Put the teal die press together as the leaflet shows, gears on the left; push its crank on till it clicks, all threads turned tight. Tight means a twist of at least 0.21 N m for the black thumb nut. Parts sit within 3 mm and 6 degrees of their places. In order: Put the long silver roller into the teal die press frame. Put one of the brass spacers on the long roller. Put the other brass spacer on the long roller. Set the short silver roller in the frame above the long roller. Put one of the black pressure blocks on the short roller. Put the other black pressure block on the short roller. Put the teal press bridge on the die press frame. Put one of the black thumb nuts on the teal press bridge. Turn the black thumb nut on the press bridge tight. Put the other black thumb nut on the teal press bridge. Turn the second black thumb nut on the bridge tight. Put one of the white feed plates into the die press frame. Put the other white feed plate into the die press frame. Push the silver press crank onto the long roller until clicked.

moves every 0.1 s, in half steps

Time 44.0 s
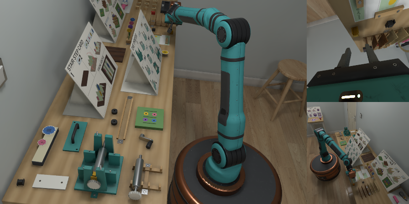C542 R555726702507567574400500509044

hold
hold
hold
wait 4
R503518506
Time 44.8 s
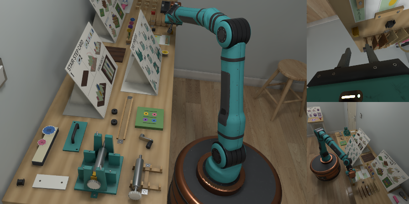C542 R555726701507567574400500509044

R501538514
R502556520
R502554520
R504546518500500500500
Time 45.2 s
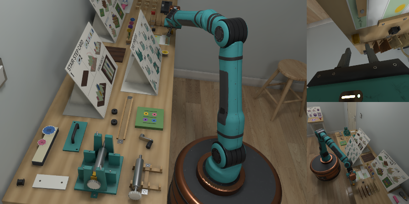C542 R555734704507567574400500509044

R505538514
R505526510
hold
hold
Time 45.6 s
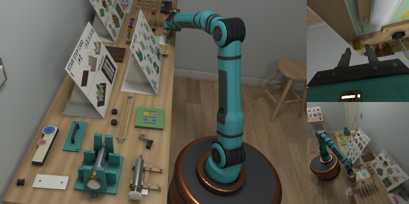C542 R555740706507567574400500509044

hold
R502498500500500500460
R502498500500500500460
R502498498500500500460
R502496498
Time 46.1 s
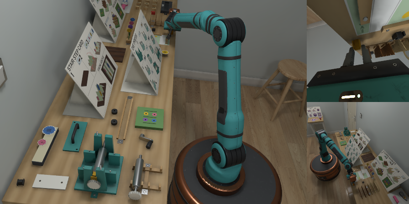C542 R555740706507567574400500509022

hold
hold
R502472500
R501448494
R497428468500496500500
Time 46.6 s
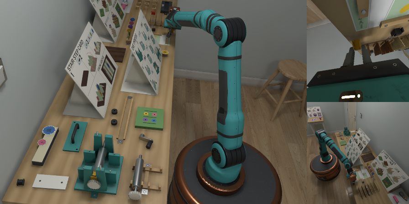C542 R555735706507567574400500509022

R490428437500490500500
R483438403500484500500
R479450383500480502500
R478460371500478502500
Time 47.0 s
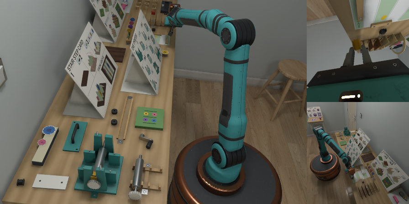C542 R552725690500567574400500500022

R478462366500478500500
R478462366498478500500
R476464365498478500500
R476464364498478502500
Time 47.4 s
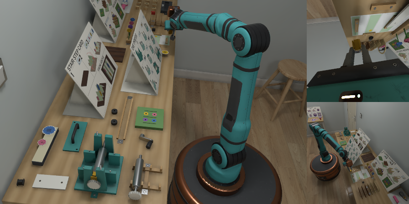C542 R548719667491567574401500488022

R477464365500478502500
R475462363500478500500
R475464364500478500500
R475464364498476500500
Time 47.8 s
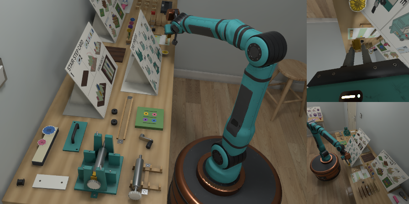C542 R543713644482567572403501475022

R475466364498476501500
R471468363498476501500
R469470364500478500500
R468470363500478500500
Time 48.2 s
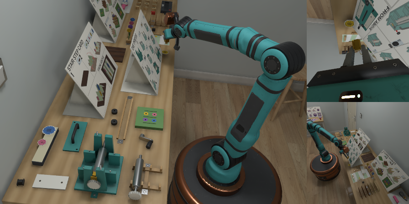C542 R538708622473567569407501463022

R467470365500478500500
R464472363497476501500
R463474364497476501500
R462476362497476501500
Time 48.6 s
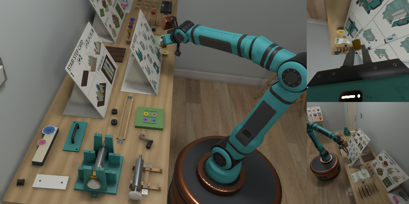C542 R532704599464567565413501451022

R461478363499476502500
R459480362499476502500
R457480363499476502500
R457480364499476502500
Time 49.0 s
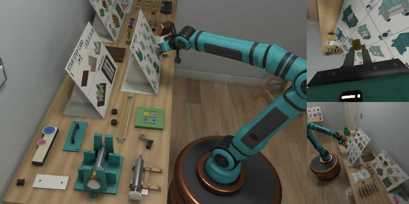C542 R525701576455567560420501440022

R458482365498476499500
R457480364500476500500
R456482363497476500500
R455482362499476501500
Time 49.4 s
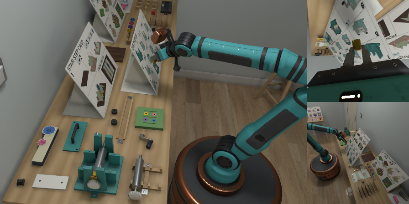C542 R518698553448567553429501430022

R454484364499476501500
R451486364499476501500
R450488365497476500500
R448490365497476500500
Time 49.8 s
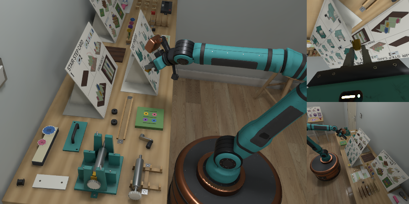C542 R510696530441567546439501421022

R447490366498476501500
R446492366498476501500
R444494366498476501500
R442496366498476501500
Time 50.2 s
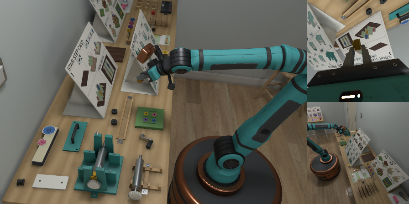C542 R501695507436567538450501413022

R441498365498476501500
R440498366498476501500
R438500365497476499500
R437498366498476501500
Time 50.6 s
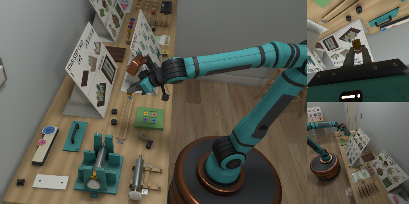C542 R491695485431567529462501408022

R438500366500476500500
R439500367500476500500
R440500366498476501500
R440500368498476501500
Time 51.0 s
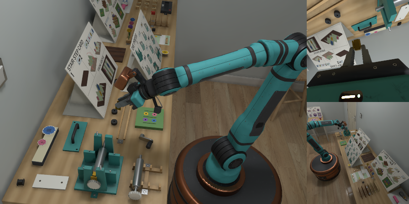C542 R480695463428567520475501403022

R440502367498476501500
R443508374498476500500
R450520384498478500500
R463534417
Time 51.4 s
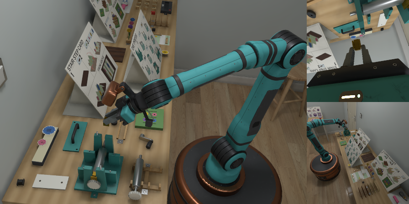C542 R471698442426567510487501401022

R479544452
R492534481498496500500
hold
R502504500500498500500
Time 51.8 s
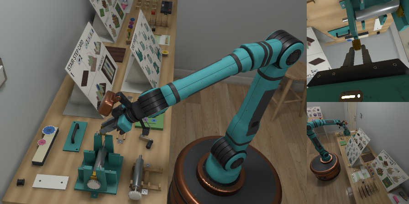C542 R469703438426567508490500401022

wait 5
R500496502
hold
hold
hold
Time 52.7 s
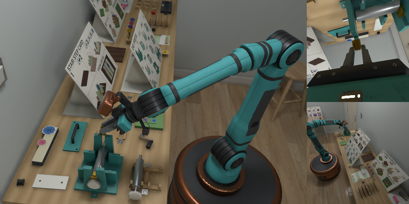C542 R469703438426567508490500400022

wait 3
R502506502
R502514502
R502520500
R502520500
